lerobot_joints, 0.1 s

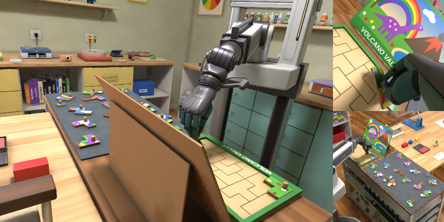R joints -12 81 38 -12 -45 20, 661 114 80, 0 0 -100, 100 -5 -1, 2, tips 15 41 122, 24 63 123, 6 53 122, -8 30 72, -18 31 64. Torso joints 645. Base. Camera 1194 398 360, -76 -56 -34, -62 78 9
{"j1.pos": -11.6, "j2.pos": 80.6, "j3.pos": 38.0, "j4.pos": -11.7, "j5.pos": -45.3, "j6.pos": 19.9, "grip.pos": 2, "thumb_x.pos": 15.0, "thumb_y.pos": 41.0, "thumb_z.pos": 121.6, "index_x.pos": 23.9, "index_y.pos": 63.3, "index_z.pos": 122.6, "middle_x.pos": 6.2, "middle_y.pos": 53.1, "middle_z.pos": 121.9, "ring_x.pos": -8.0, "ring_y.pos": 29.8, "ring_z.pos": 71.7, "little_x.pos": -17.7, "little_y.pos": 31.4, "little_z.pos": 64.5, "t1.pos": 645.3, "forward.pos": 0.0, "left.pos": 0.0, "turn_left.pos": 0.0}

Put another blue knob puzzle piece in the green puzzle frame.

{"j1.pos": -11.4, "j2.pos": 80.9, "j3.pos": 57.1, "j4.pos": -3.4, "j5.pos": -44.2, "j6.pos": 6.3, "grip.pos": 0, "thumb_x.pos": 16.0, "thumb_y.pos": 43.7, "thumb_z.pos": 120.6, "index_x.pos": 23.5, "index_y.pos": 61.6, "index_z.pos": 122.9, "middle_x.pos": 6.2, "middle_y.pos": 53.0, "middle_z.pos": 121.9, "ring_x.pos": -8.2, "ring_y.pos": 29.7, "ring_z.pos": 71.1, "little_x.pos": -17.2, "little_y.pos": 31.3, "little_z.pos": 65.7, "t1.pos": 645.3, "forward.pos": 0.2, "left.pos": -0.1, "turn_left.pos": 0.0}
